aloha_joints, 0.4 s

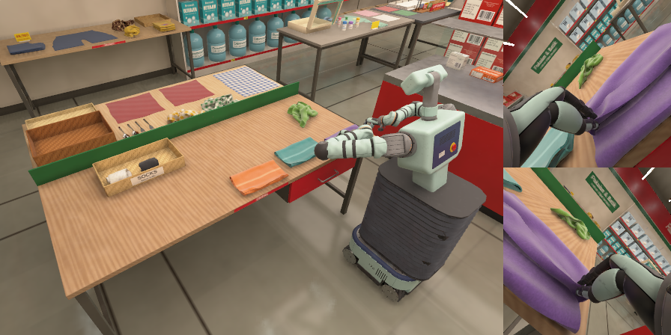R joints 70 50 -64 141 61 -131 136, 474 -99 792, 29 0 -96, 96 1 29, 0, tips 13 32 105, 18 43 106, 4 42 105. L joints 72 58 -68 144 59 -124 137, 473 127 791, 29 0 -96, -96 -1 -29, 0, tips 13 -31 105, 18 -43 106, 2 -43 106. Torso joints 111. Base. Camera -421 1405 1814, 63 -44 -64, -58 -82 0
[1.261, 1.019, -1.179, 2.515, 1.024, -2.159, 2.383, 0.00, 0.013, -0.031, 0.105, 0.018, -0.043, 0.106, 0.002, -0.043, 0.106, 1.220, 0.881, -1.116, 2.468, 1.061, -2.281, 2.372, 0.00, 0.013, 0.032, 0.105, 0.018, 0.043, 0.106, 0.004, 0.042, 0.105, 0.111, 0.000, 0.000, 0.000]

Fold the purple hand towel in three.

[1.272, 1.020, -1.162, 2.511, 1.088, -2.168, 2.390, 0.37, 0.013, -0.019, 0.104, 0.017, -0.061, 0.105, 0.003, -0.060, 0.105, 1.228, 0.884, -1.096, 2.465, 1.118, -2.281, 2.372, 0.37, 0.012, 0.018, 0.104, 0.017, 0.062, 0.105, 0.004, 0.060, 0.105, 0.111, 0.000, 0.000, 0.000]
